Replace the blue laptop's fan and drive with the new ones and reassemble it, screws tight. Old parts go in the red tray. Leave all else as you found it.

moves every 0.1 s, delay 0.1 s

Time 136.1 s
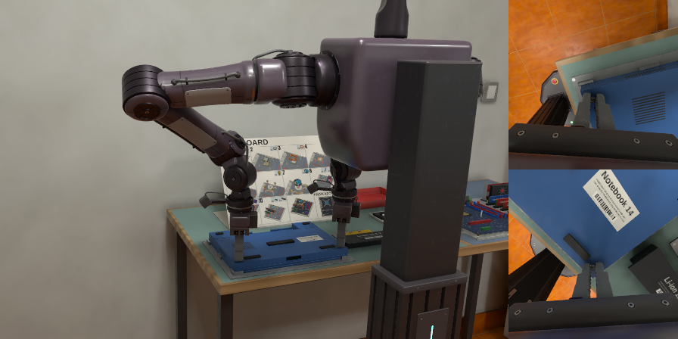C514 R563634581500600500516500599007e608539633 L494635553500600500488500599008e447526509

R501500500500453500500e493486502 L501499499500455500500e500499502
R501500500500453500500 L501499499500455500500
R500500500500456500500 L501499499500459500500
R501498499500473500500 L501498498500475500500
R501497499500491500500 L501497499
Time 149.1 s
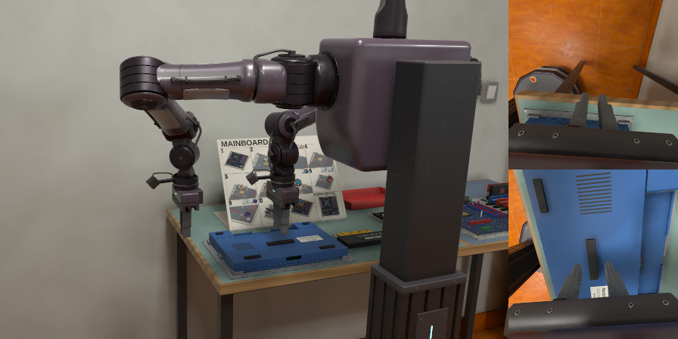C514 R521626584500600500463500593034e579532621 L456627571500600500462500593014e447521508

hold
hold
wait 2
R502499499 L503499500
hold
R502499500 L502499500
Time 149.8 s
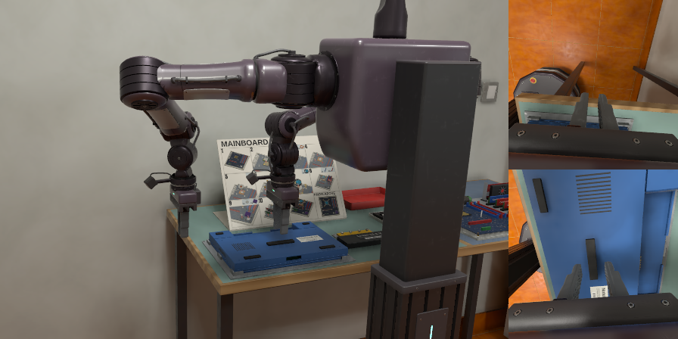C514 R521626584500600500463500593034e579532621 L456627571500600500462500593014e447521508

R502499500
hold
R501500499
R501507499
R502515499
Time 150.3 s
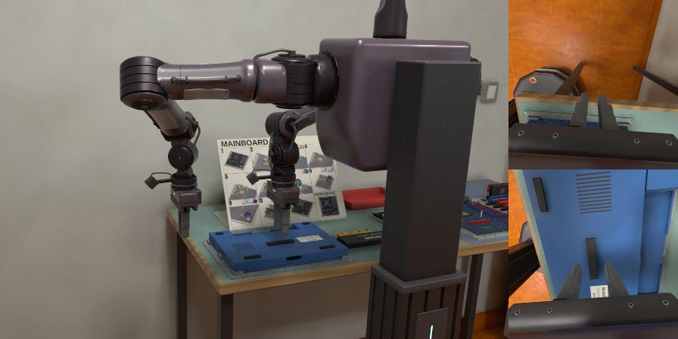C514 R521626584500600500463500593034e579532621 L456627571500600500462500593014e447521508

R502518499
R502516499
R502511499
R501505499
hold
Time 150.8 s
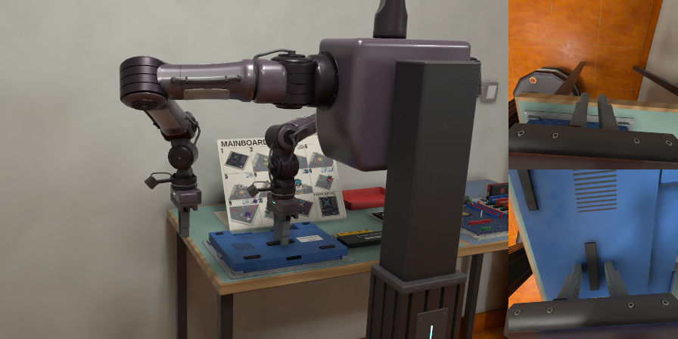C514 R522635584500600500463500593034e579536620 L456627571500600500462500593014e447521508

R501500499
R501500500500500500466
hold
hold
R502499499
hold
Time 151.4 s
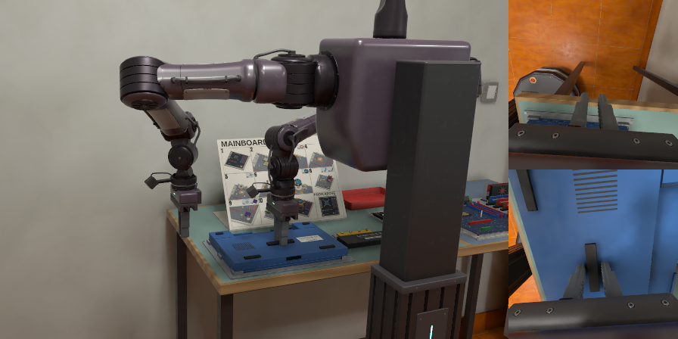C514 R522635584500600500462500593017e579537620 L456627571500600500462500593014e447521508

hold
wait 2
R501490500e499493501 L511499500501500498486
R503481500500499500500e501487504 L522499501502500496500
R514477503500492500500e508482510 L535499501502500494500
R526477508500484500500e518482516 L545499502503500492500
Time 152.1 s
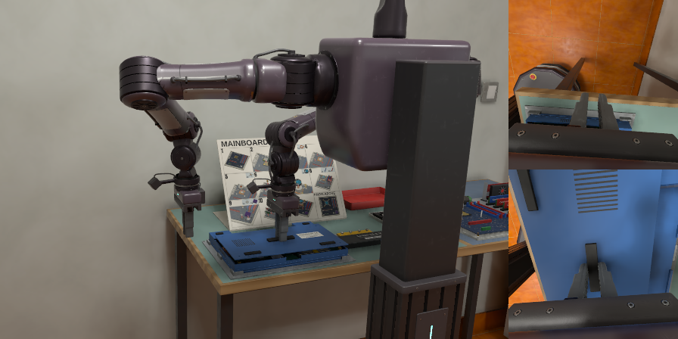C514 R522631584500600500462500593015e579534621 L460627572503600501462500593014e447521508

R538484513500477500500e528484520 L552498504504500491500
R545494515500472500500e534485520 L554498504504500491500e498500510
R548499516500470500500e536485518 L554499503503500490500
R548500516500470500500e537485515 L553499503504500490500
R548500516500470500500 L553499502504500490500
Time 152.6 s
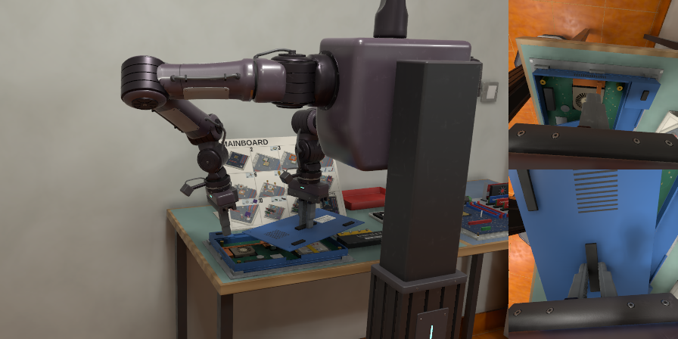C514 R542625592500600500425500566015e595524632 L488626575519598508462500593000e447521512

R548499516500470500500 L553499503504500490500
R548499516500470499500 L552501503504500490500
R548499516500470499500 L547506503503500490500
R548499516500470500500e544482501 L533515502502500493500e502510523
R547499515500470500500e549490497 L519523501
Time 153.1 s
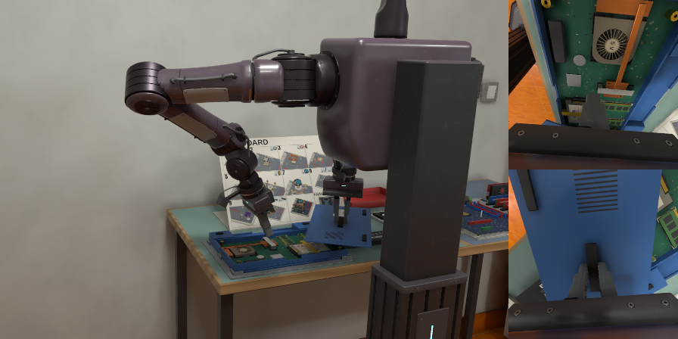C514 R568625602500600500401500514015e619516638 L516628578537592515462500593000e446525521

R544501514500470500500e559506493 L509522499
R540506512500472500500e559517489 L503518499
R528515508500482500500e539521490 L500514500501500500500e503509504
R515524504500493500500e519525493 L500512499e501510499
R505523502e508524496 L499507498e501506500
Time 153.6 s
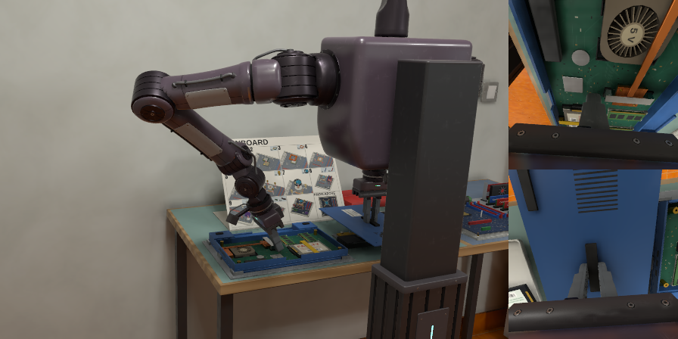C514 R590628610500600499407500464015e647519635 L521639579539591516462500593000e448531528

R501517501e501517498 Le501503502
R500510500
R499504500501499500519
R500501499
R500500499500500500500
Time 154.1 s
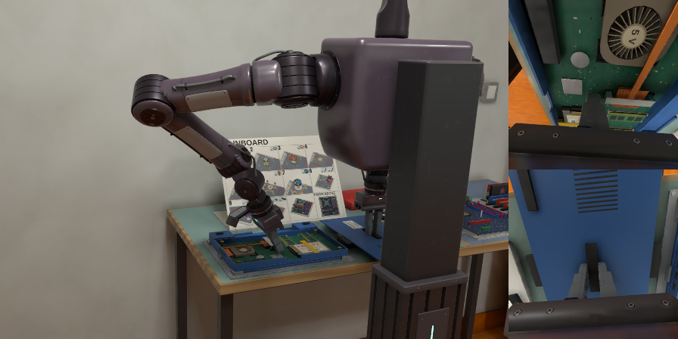C514 R591637611500600500407500462015e649527634 L521639579540590517462500593000e448532527

hold
hold
hold
hold
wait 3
R499499499
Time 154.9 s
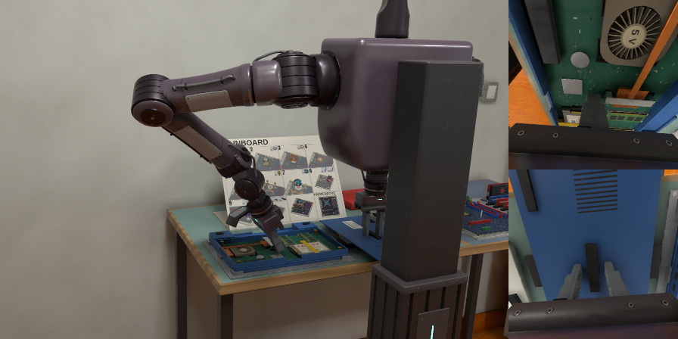C514 R591637611500600500407500462034e649527634 L521639579540590517462500593000e448532527

hold
hold
hold
R500490500
R497481499500500500494
R486476493
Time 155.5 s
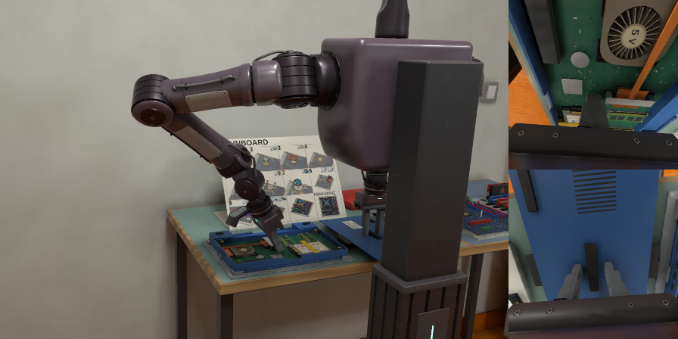C514 R591635611500600500407500462034e649526634 L521639579540590517462500593000e448532527

R473476486
R462485480
R456495477
R454499475e439508505
R454500475
